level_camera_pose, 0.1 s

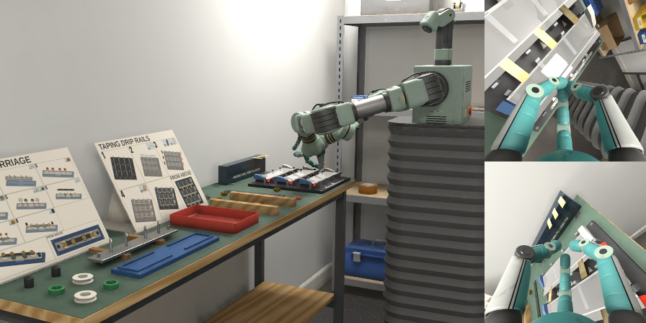R 238 403 2773, -83 44 35, 41 90 -16, 16, tips 0 -15 146, 14 8 146, -14 8 146. L 311 427 2532, 34 80 50, 54 -60 59, 1, tips 0 9 146, 11 2 147, 0 -5 145. Base. Camera 505, 0 16 99, 100 0 0
R560601943417544535541590484016t500500500i500500500m500500500 L578607883534580550554440559001t500500500i500500500m500500500 B500500500

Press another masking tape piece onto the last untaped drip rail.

R546604958417535543531594483016t500501500m499501500 L581608890539580545563441550000t500498499i496501498m501502500
